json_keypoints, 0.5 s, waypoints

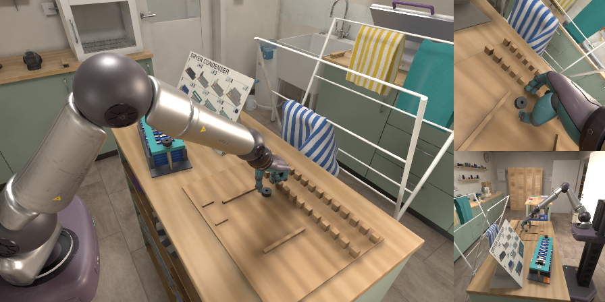R 643 29 57, 0 0 -100, 96 28 0, 48, tips 15 15 124, 23 79 126, 6 78 125, -10 40 66, -21 39 60. Base. Camera 257 -480 639, 35 72 -59, 90 -44 0
{"arm": {"points": [643.0, 28.5, 177.0, 610.2, 18.9, 57.0, 675.5, 38.3, 56.9], "thumb": [15.3, 15.3, 124.1], "index": [23.3, 78.5, 125.6], "middle": [6.0, 78.4, 125.3], "ring": [-9.6, 39.9, 65.9], "little": [-21.3, 38.8, 59.6]}, "base": [0.0, 0.0, 0.000]}

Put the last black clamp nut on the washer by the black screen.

{"arm": {"points": [643.3, 30.1, 150.0, 618.9, 22.8, 30.1, 667.0, 37.6, 30.0], "thumb": [15.4, 22.5, 124.1], "index": [23.3, 67.1, 125.6], "middle": [6.0, 67.9, 125.3], "ring": [-9.6, 39.9, 66.0], "little": [-20.8, 38.9, 59.0]}, "base": [-0.1, 0.1, 0.000]}
